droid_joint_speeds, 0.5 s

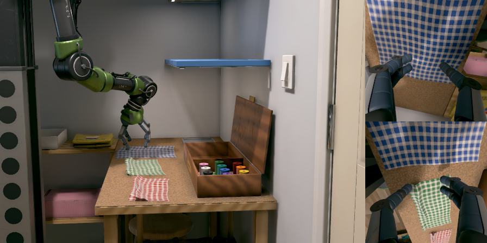R joints -44 4 78 23 -104 46, 327 53 62, 14 0 -99, 99 -1 14, 56, tips 0 -37 146, 12 36 147, -12 36 146. L joints 5 -13 95 -3 -113 -6, 328 244 62, 14 -1 -99, -99 1 -14, 56, tips 0 37 146, 12 -36 147, -12 -36 147. Torso joints 792. Base. Camera 364 -1769 410, 8 99 -14, 100 -8 -1

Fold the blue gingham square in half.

[0.04, 0.57, -1.03, 0.12, 0.22, -0.21, 0.54, 0.000, 0.000, 0.000, 0.000, 0.000, 0.000, 0.000, 0.000, 0.000, 0.18, 0.41, -0.62, -0.16, 0.00, -0.19, 0.55, 0.000, 0.000, 0.000, 0.000, 0.000, 0.000, 0.000, 0.000, 0.000, 0.000, 0.000, 0.000, 0.000]
